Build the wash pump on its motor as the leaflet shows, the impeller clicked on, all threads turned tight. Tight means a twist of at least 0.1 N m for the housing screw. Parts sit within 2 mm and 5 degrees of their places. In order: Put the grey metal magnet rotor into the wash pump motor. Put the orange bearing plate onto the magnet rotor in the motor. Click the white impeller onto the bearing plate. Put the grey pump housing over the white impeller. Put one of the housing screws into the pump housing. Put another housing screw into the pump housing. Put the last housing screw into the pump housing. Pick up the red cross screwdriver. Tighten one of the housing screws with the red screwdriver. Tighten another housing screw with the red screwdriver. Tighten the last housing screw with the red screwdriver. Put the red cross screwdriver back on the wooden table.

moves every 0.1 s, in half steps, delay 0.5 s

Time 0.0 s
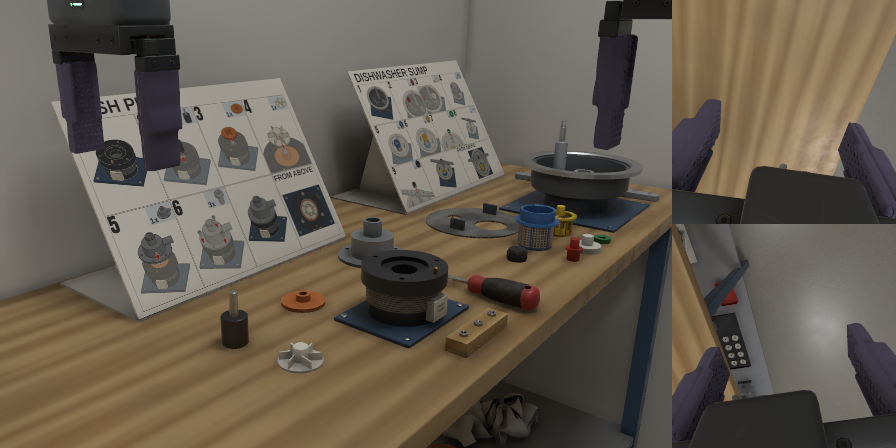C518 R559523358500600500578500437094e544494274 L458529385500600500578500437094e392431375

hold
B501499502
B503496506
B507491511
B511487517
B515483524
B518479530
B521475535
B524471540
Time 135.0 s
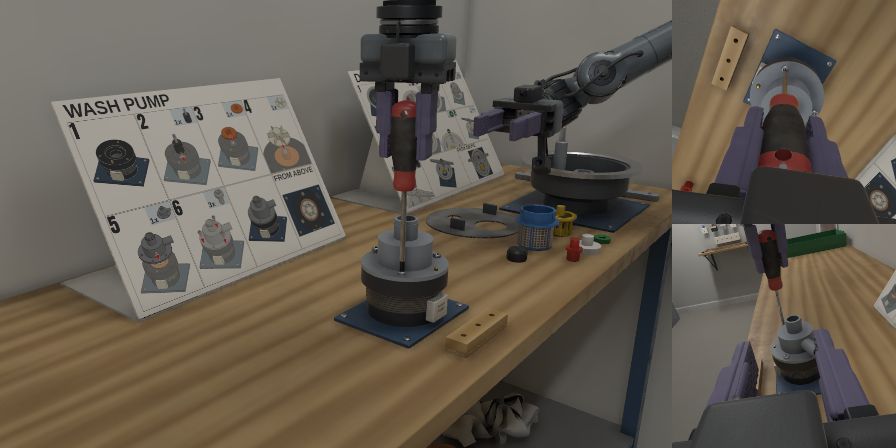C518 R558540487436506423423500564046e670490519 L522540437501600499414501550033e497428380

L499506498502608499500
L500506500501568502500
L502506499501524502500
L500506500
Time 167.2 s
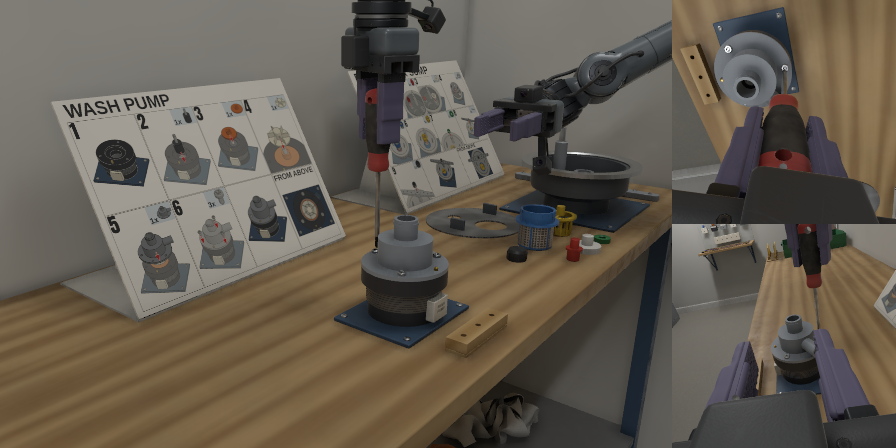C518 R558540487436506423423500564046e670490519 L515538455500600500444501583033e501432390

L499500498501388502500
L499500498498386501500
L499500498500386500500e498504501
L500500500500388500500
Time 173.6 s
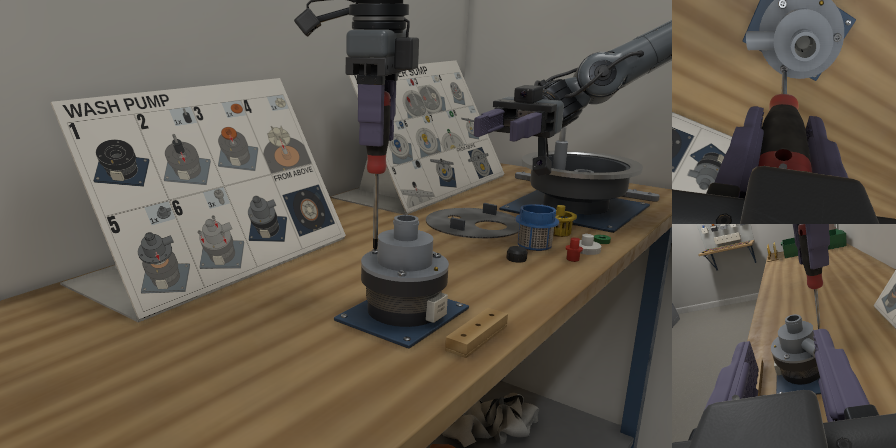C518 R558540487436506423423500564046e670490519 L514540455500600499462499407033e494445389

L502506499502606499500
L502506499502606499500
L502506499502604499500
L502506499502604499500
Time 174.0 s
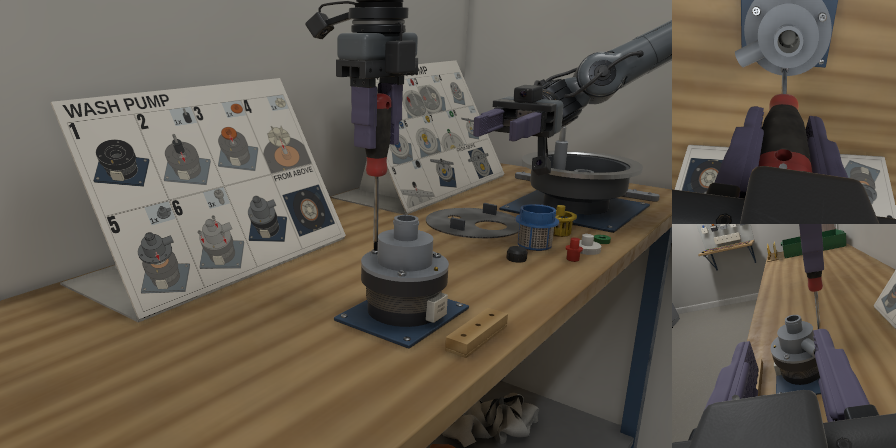C518 R558540487436506423423500564046e670490519 L514540455500600499422500437033e496443390

L502506501502606499500e521472509
L502506501502608499500
L504506499502608501500
L504506499502608501500e509490504
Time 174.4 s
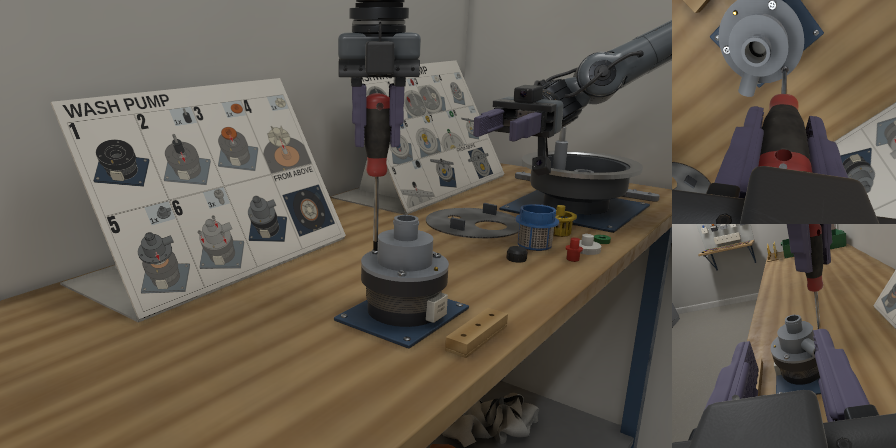C518 R558540487436506423423500564046e670490519 L515540455501600499401501511033e499437390

L502506499502604499500
L500506500502580499500
L502506499502556499500
L502500499500482500500
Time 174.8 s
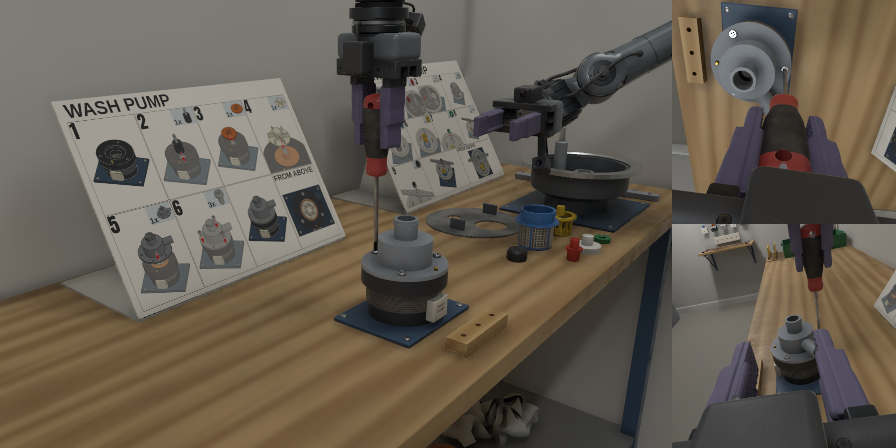C518 R558540487436506423423500564046e670490519 L515540455501600499445501584033e504430392

hold
L500500500
hold
hold
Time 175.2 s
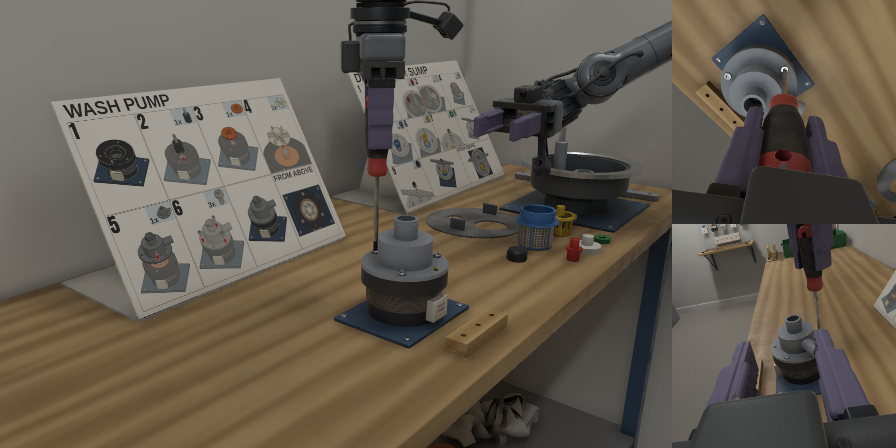C518 R558540487436506423423500564046e670490519 L515540455501600499500501600033e505428392

L500490500
L500478500500498500500
L502476501500490500500
L507478502500476500500
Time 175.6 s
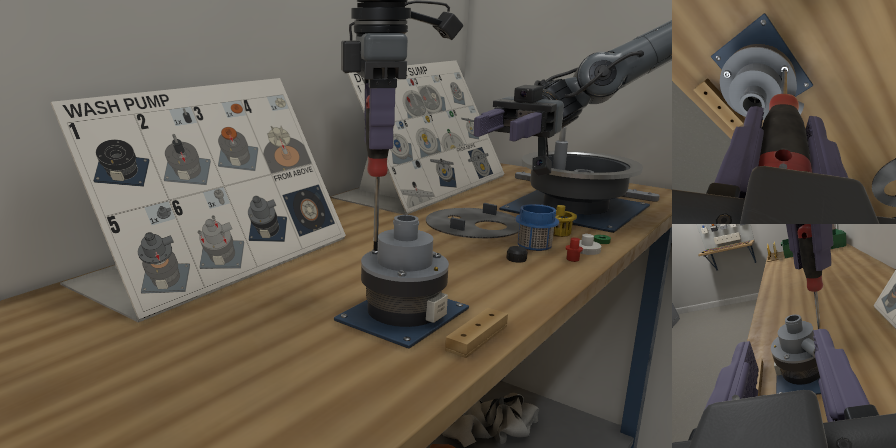C518 R558540487436506423423500564046e670490519 L515540455500600499492501600033e505429392

L512480507500442500500
L518480512501410502500
L525484514498396501500
L527486515500392500500e497518513
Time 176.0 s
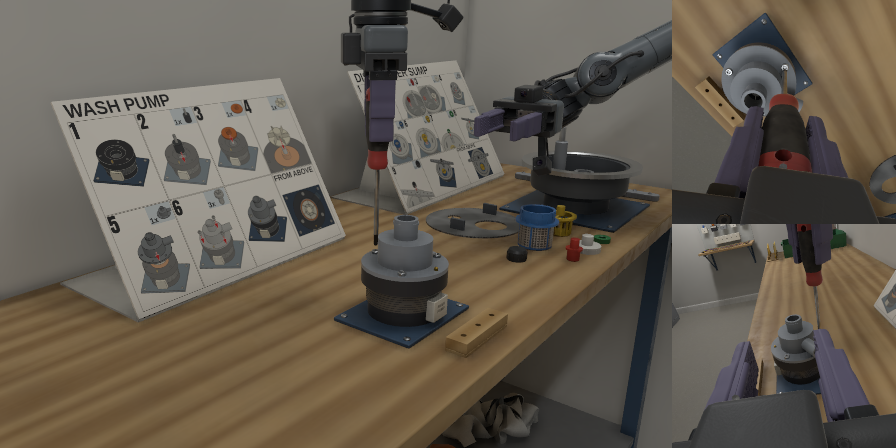C518 R558540487436506423423500564046e670490519 L515537455500600499490501600033e505428391

L528490517500392500500e500518515
L527492515501392502500
L527494515498392501500
L527494515500392500500
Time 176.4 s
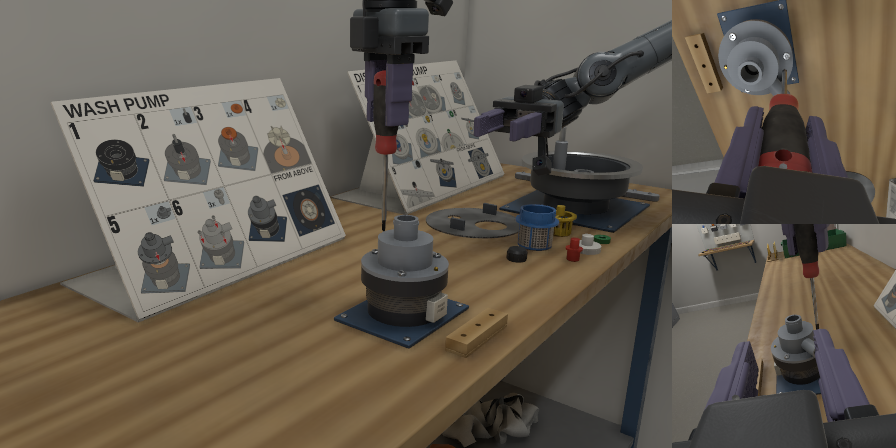C518 R558540487436506423423500564046e670490519 L519532457500600499435501576033e504429391

L530498517500392500500
L531498514500392500500e514506521
L529500515498392501500e519498522
L529500515501392502500e519498522
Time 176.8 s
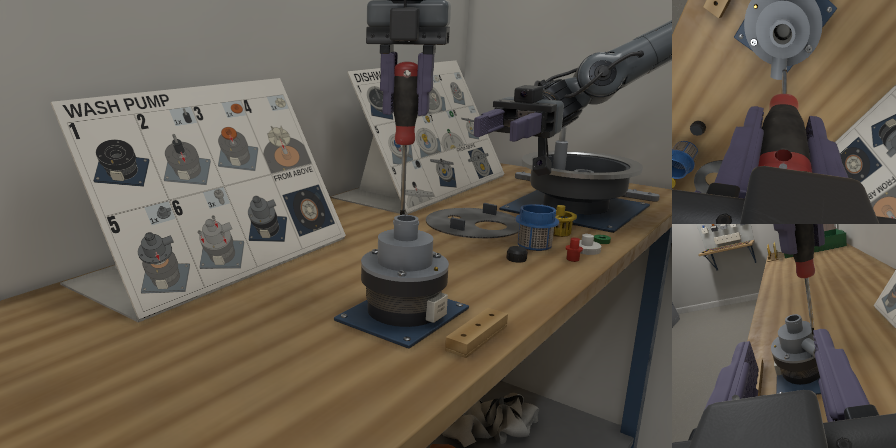C518 R558540487436506423423500564046e670490519 L525530461500600499400500504033e503434394

L530502517501392502500e516506520
L532502516500392500500e518500518
L531504514500392500500e518502520
R498500499 L529506515500392500500e521502521
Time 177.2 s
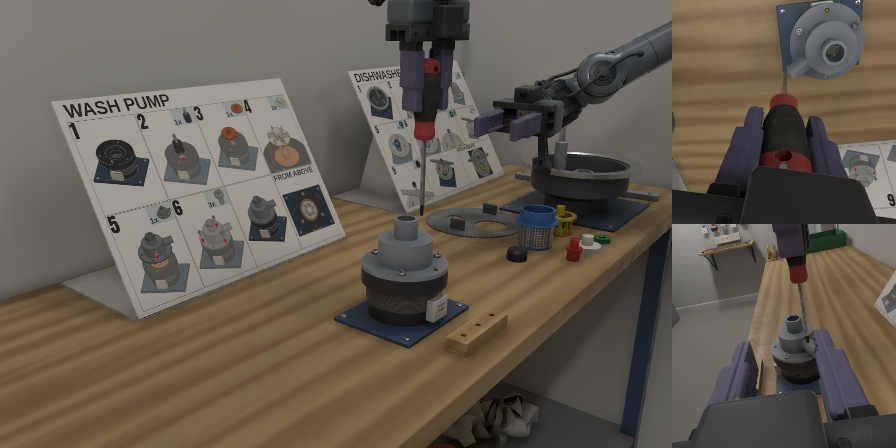C518 R558540487436506423423500564046e670490519 L531530464500600499429500429033e505437399

R487502485 L529510513500392500500e514514521
R475500470 L524512512500398500500e516508518
R462498455 L515514508500422500500e512506513
R456500446 L507512504500450500500e502512508
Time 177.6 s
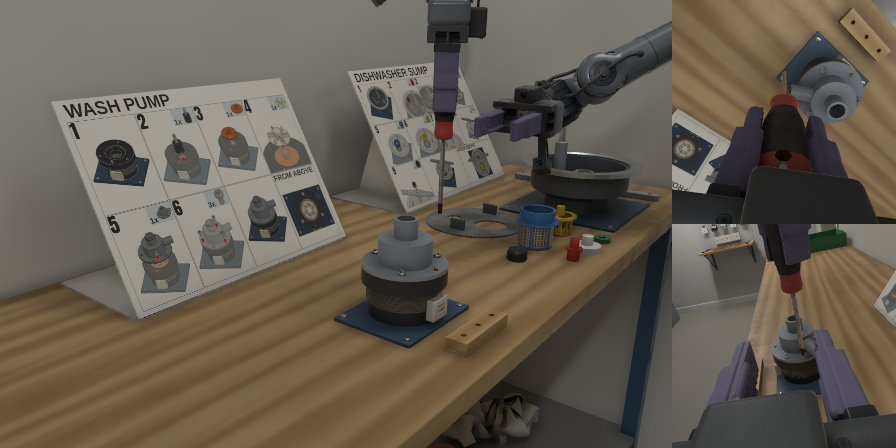C518 R558540487436506423423500564046e670490519 L537530467500600500494500400033e508438402

R452500441 L502506501500474500500e497510503
R453500445
R465500458
R478500473
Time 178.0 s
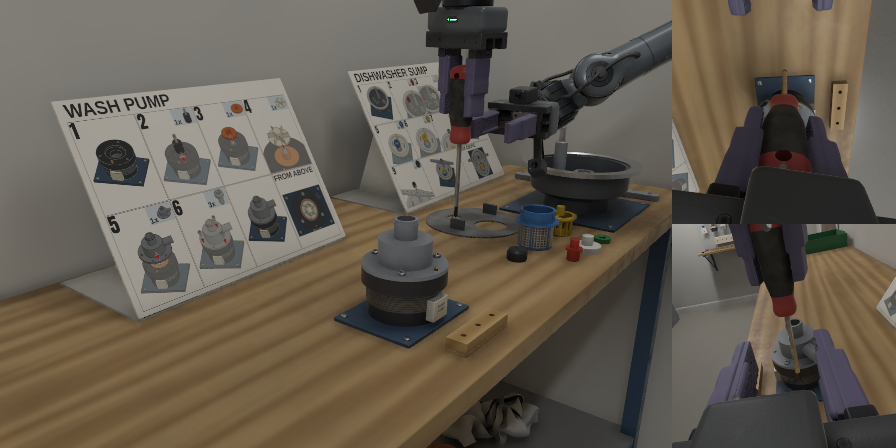C518 R555540483436506423423500564046e668491520 L543533470500600500565500424033e512439406

R490500486
hold
hold
hold
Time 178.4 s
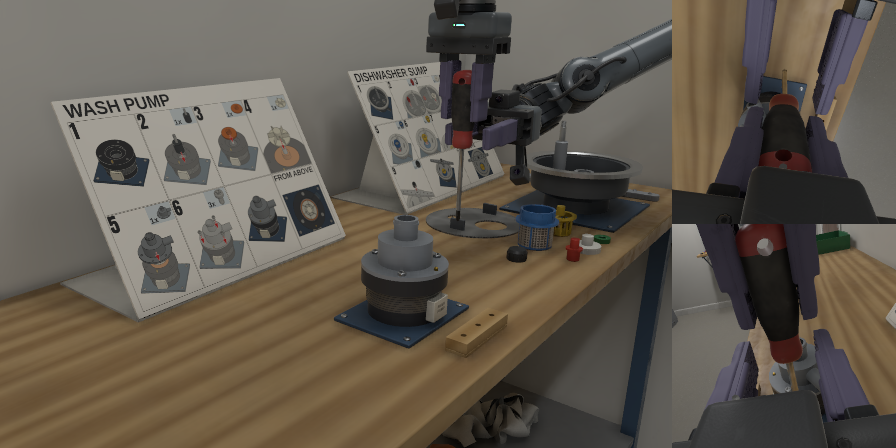C518 R544540470436505423423500564046e661496520 L544534470500600499577500436033e512441408

R500500500500500500460
R500500500500500500460
R500500500500500500460
hold
hold
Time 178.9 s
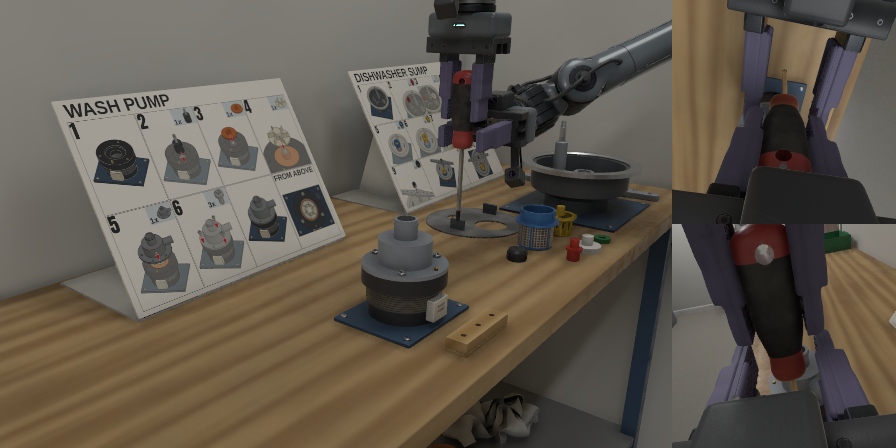C518 R543540468436506423423500564046e658497520 L544534470500600500577500436033e512441408

R500500500500500500462
hold
hold
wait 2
L498500501500498500522
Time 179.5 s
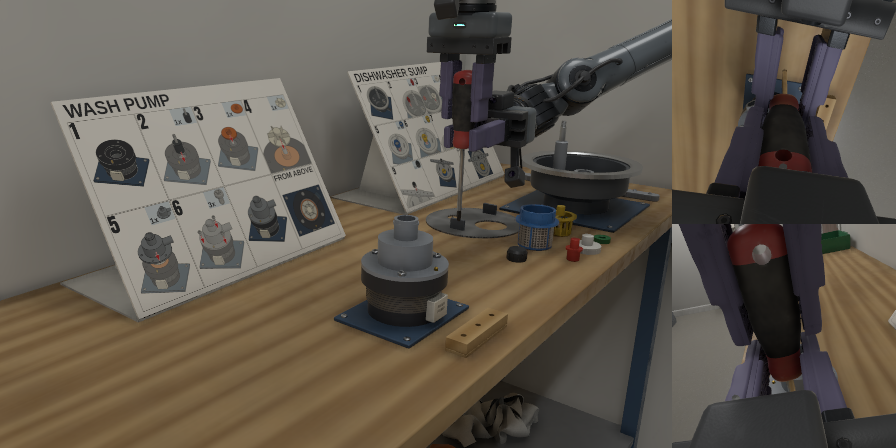C518 R542540468436506423423500564027e658497520 L544534470500600499577499436033e512441408

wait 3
L500500500
hold
L490500486
L471498464
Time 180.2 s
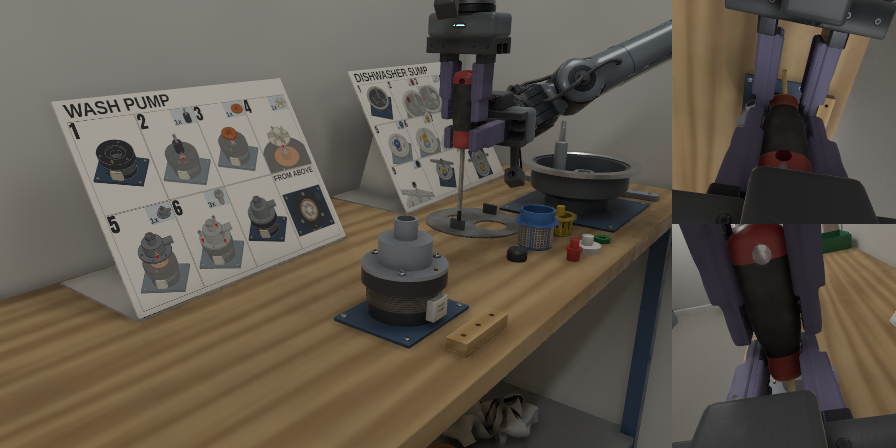C518 R542540468436506423423501564027e658497520 L544534470501600499577499436033e512441408

R498498501 L453496445
L446492434
R503500503 L443488431e450482427
R506502507 L443484431e456482425
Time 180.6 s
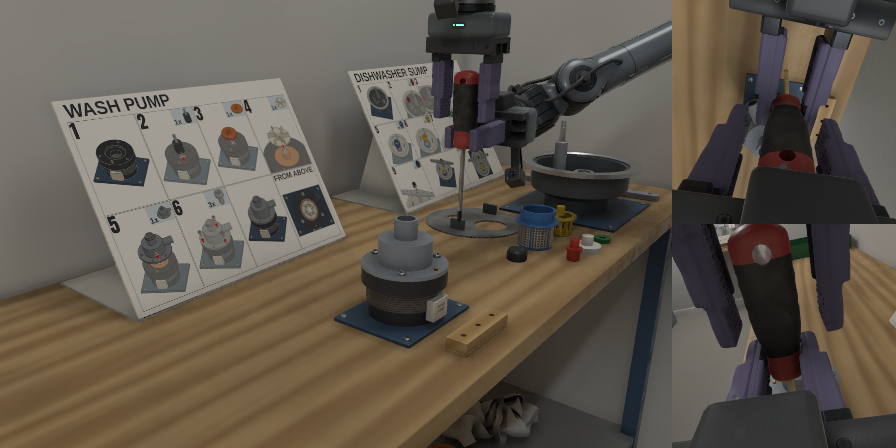C518 R543540468436506423423500564027e658497520 L543534469500600499577499437055e511441407

R513508509511492501500 L443482431e459484422
R521520507525482501500 L445478432e466484422
R522534498538472502500 L450478441e476478430
R521550486549464503500 L462484453e491472446
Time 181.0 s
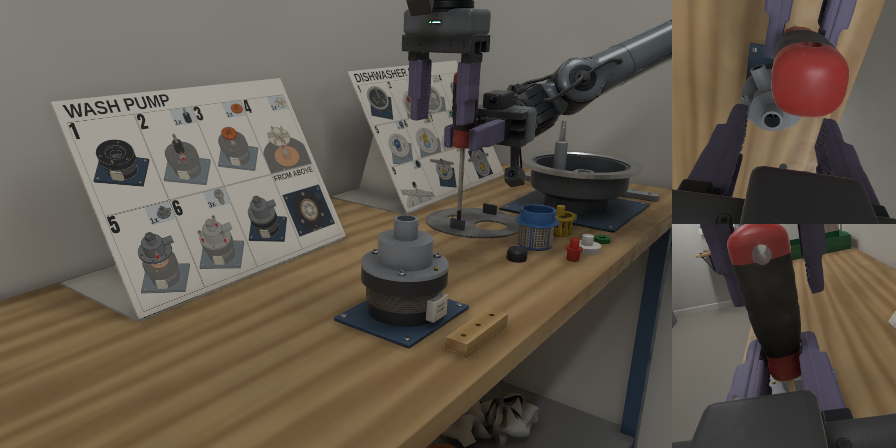C518 R543540468436506423423500564027e659497520 L532532455500600500577500436055e500438393

R517556481555460503500 L477490471e501474466
R515558481557458503500 L490494488
R512558484557458503500 L498498499
R510558485557460503500
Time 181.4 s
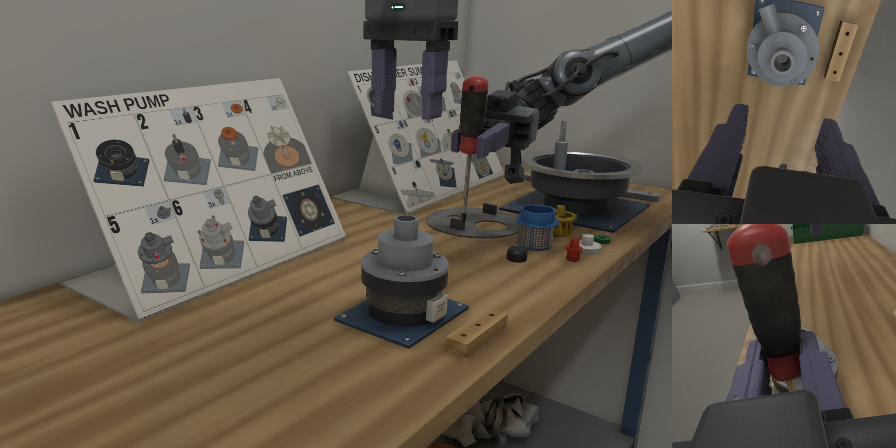C518 R546543469443515419418492556027e658495521 L521528442500600500577500437055e494436380

R509558487557460503500
R508558492557458503500e413466493
R505558495557460503500e407466487
R503556497557460503500
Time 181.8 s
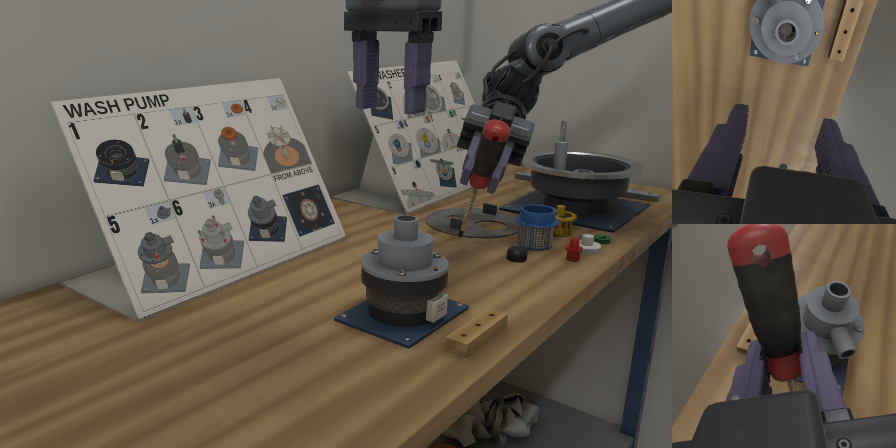C518 R550557465470552420406472517027e641486525 L517526437500600499577499436055e493431372

R504556499557460505500
R503556503557460505500
R502554506555460503500
R500554508553462504500
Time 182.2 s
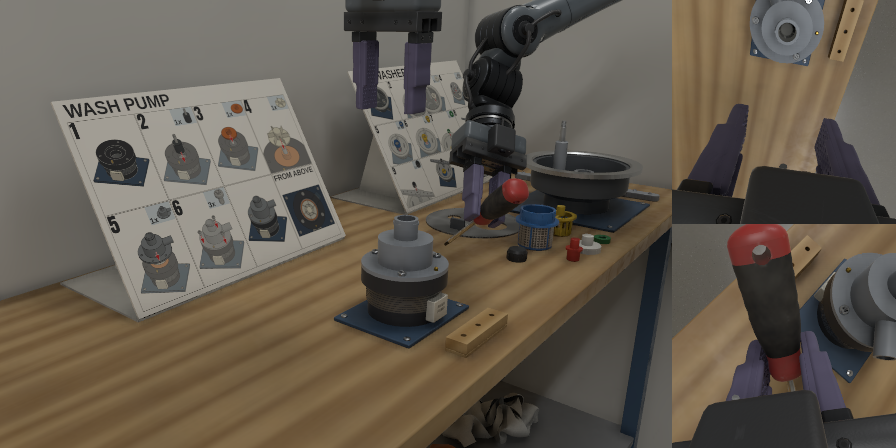C518 R552569463488578439407470480027e627480525 L517527437500600499577499437055e493431372

R500554506540472503500
R500550500519488501500
R500536500
R502516499500500500500
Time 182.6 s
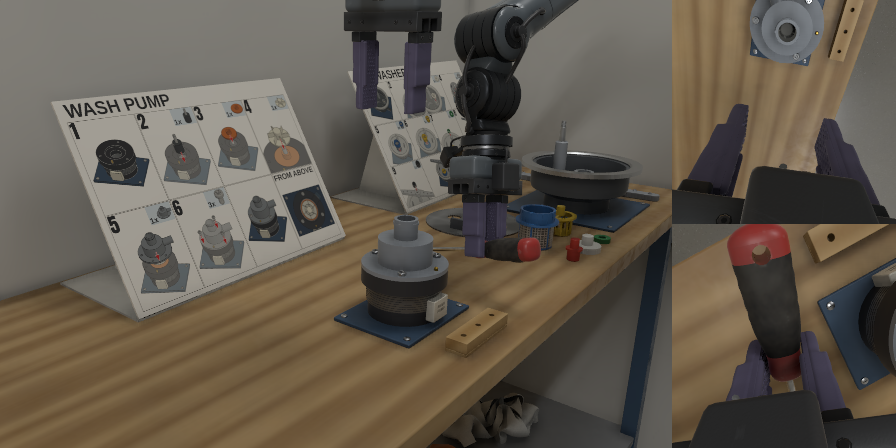C518 R552583464500598481422488438026e602476516 L517526437500600499577499437055e493431372

R500504500
hold
hold
R500500500500502500522
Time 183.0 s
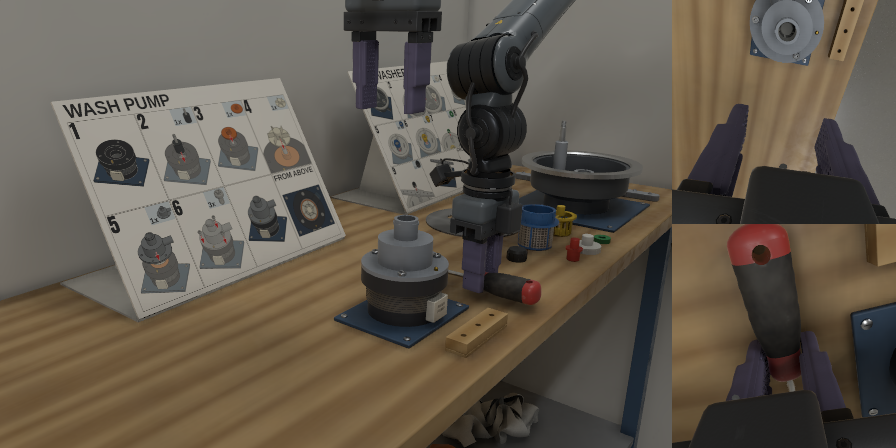C518 R552593465500600499431500428026e592479510 L517526437500600499577499437055e493431372

hold
hold
hold
hold
hold
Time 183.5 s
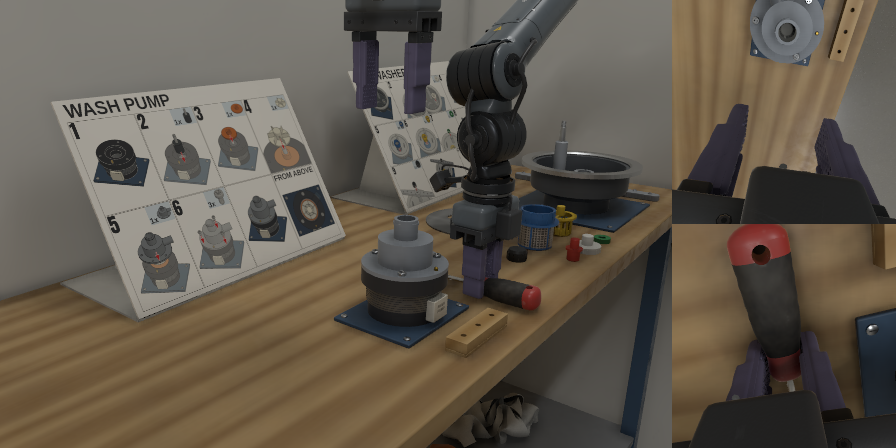C518 R552594465500600499431500428026e592480509 L517526437500600499577499437055e492431372

R500492500e498488501
R500480500
R502458499
R510436499
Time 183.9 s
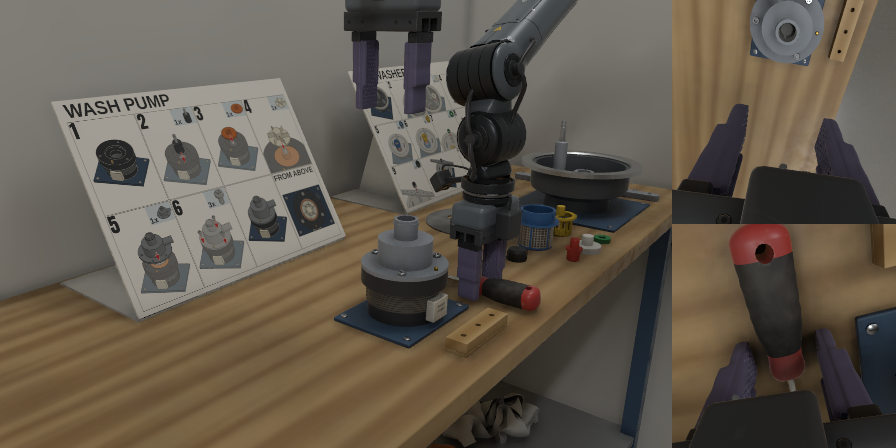C518 R552594465500600499430500428048e592480509 L517526437500600499577499437055e492431372

R517422501
R523420500
R530424498e525448514
R537428498e529446515
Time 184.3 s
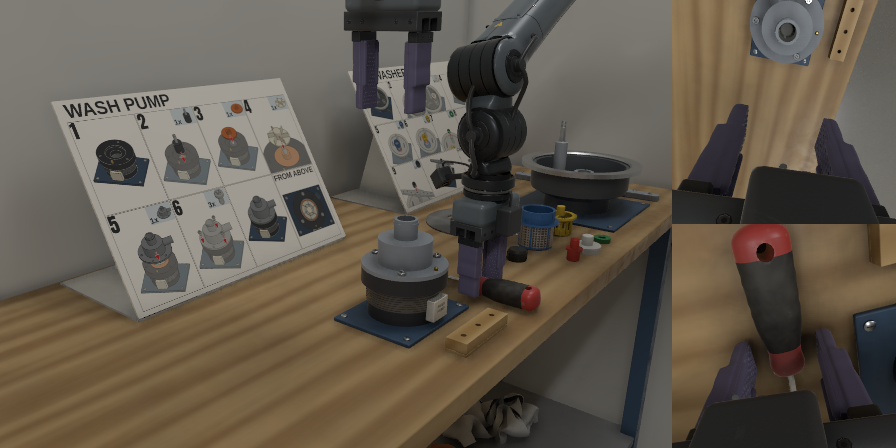C518 R552590465500600500430500428048e593477510 L517526437500600499577499437055e492431372

R539440499
R533456499
R524476497
R510490499
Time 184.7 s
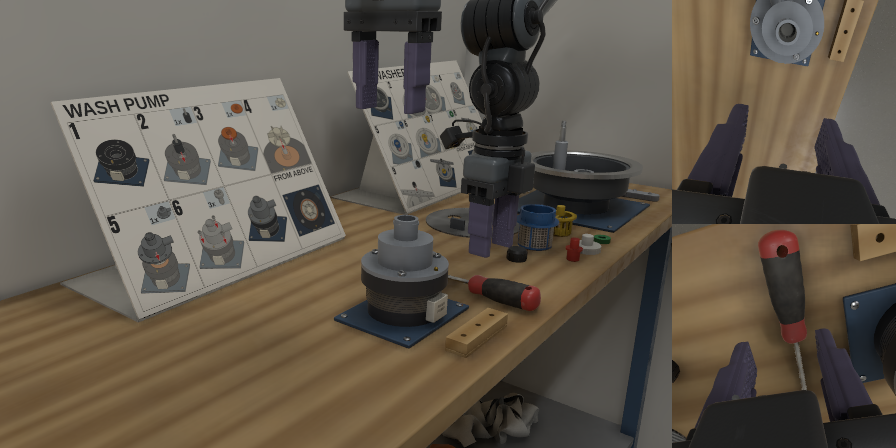C518 R556574464500600499430499428048e598466514 L517526437500600499577499437055e493431372

hold
hold
hold
hold
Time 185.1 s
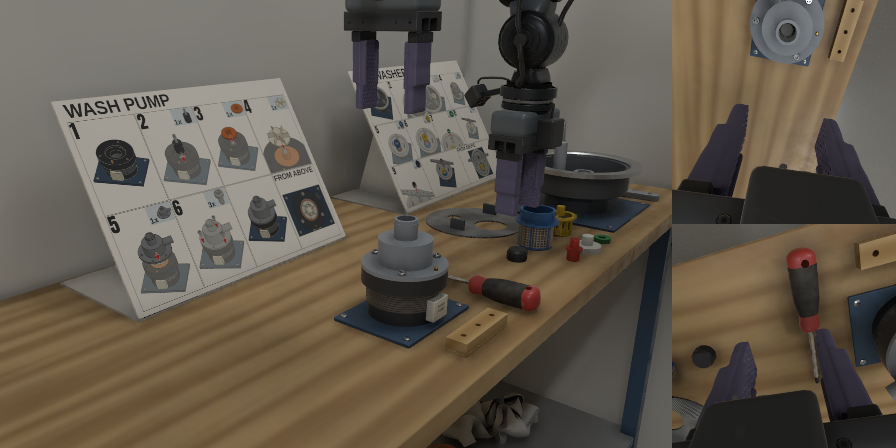C518 R563562464500600500430499428048e603459516 L517526437500600499577499437055e492431372

hold
hold
hold
hold
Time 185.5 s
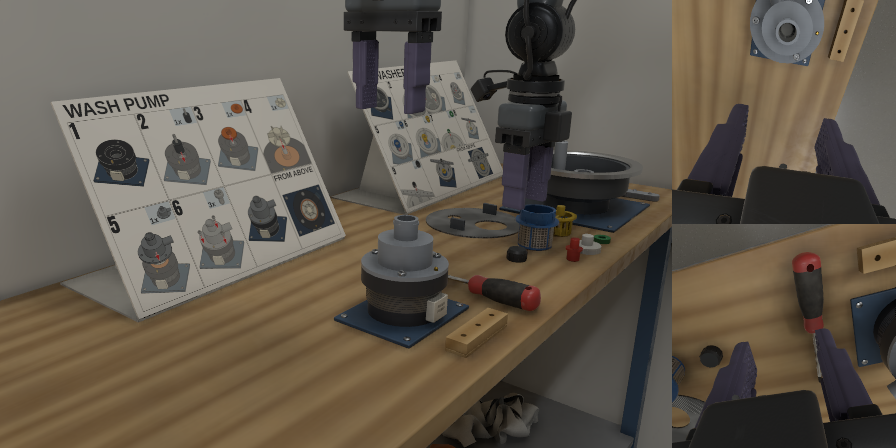C518 R565561464500600499430500428048e604458517 L517526437500600499577499437055e492431372

hold
hold
hold
hold
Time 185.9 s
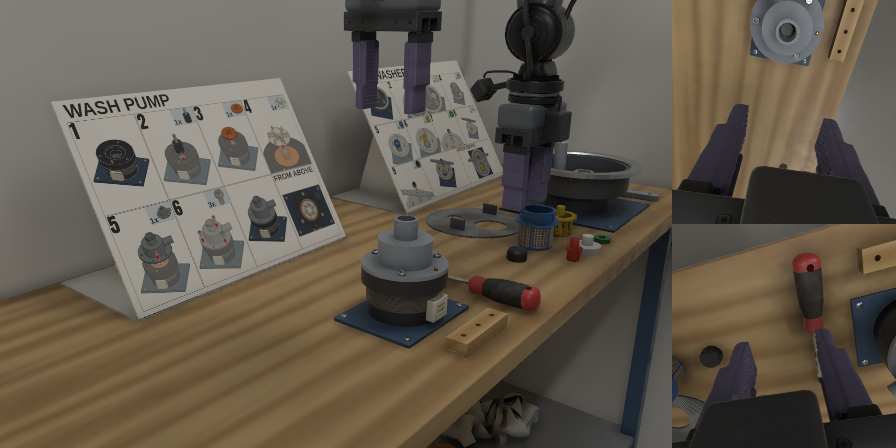C518 R565561464500600499430500428048e604458517 L517526437500600499577499437055e492431372

hold
hold
hold
hold
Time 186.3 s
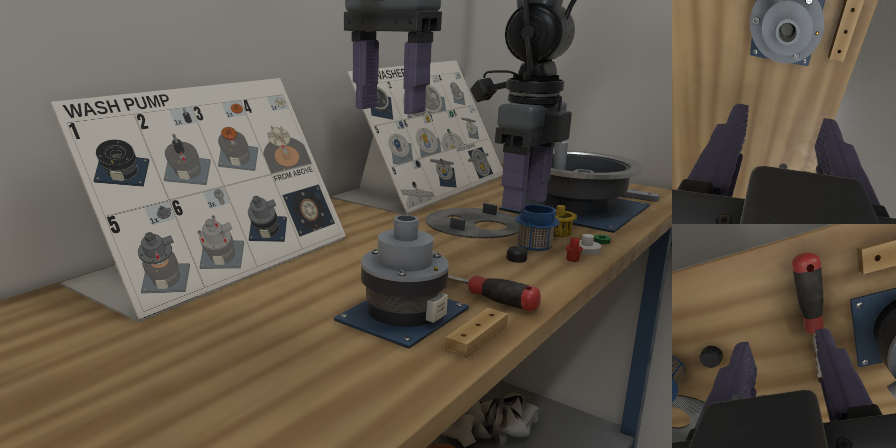C518 R565561464500600499430500428048e604458517 L517526437500600499577499437055e492431372

done
